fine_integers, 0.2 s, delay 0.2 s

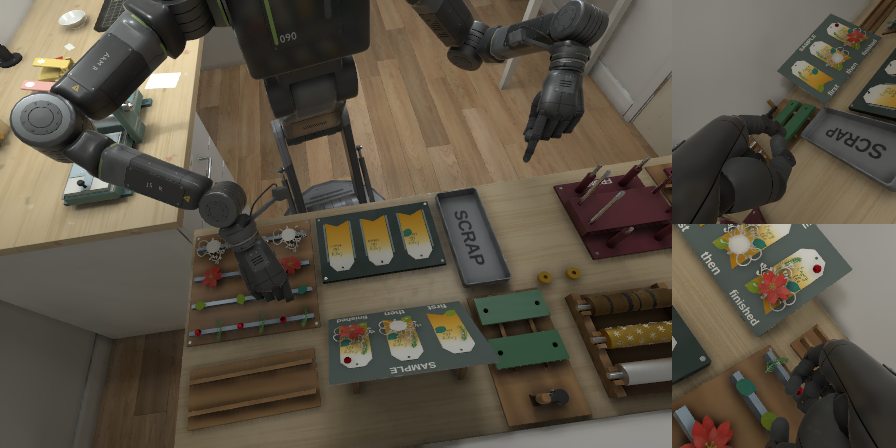R 483 -204 45, 4 1 -100, 97 25 4, 12, tips 17 28 106, 17 67 108, 6 43 74, -10 40 66, -21 39 60. L 391 383 163, 23 -16 -96, -80 54 -28, 0, tips 33 -78 94, 29 -110 122, 6 -40 64, -10 -38 59, -22 -38 55. Base. Camera 786 -104 747, -50 6 -86, 28 96 -9
48260,-20379,4512,19049,24682,490,1218,1699,2780,10644,1725,6686,10763,635,4308,7449,-976,4030,6632,-2143,3923,5958,39136,38322,16256,-14012,26406,-3734,0,3295,-7761,9409,2898,-10980,12152,573,-3995,6413,-977,-3807,5891,-2190,-3761,5483,0,0,0

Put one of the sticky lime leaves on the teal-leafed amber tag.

48587,-22583,3122,19963,23908,507,1223,1696,2772,10613,1699,6682,10762,632,4322,7493,-979,4031,6646,-2093,3924,5938,39154,38326,16252,-14019,26413,-3736,0,3294,-7755,9406,2918,-10938,12124,575,-3988,6437,-980,-3812,5889,-2170,-3772,5486,9,-3,1
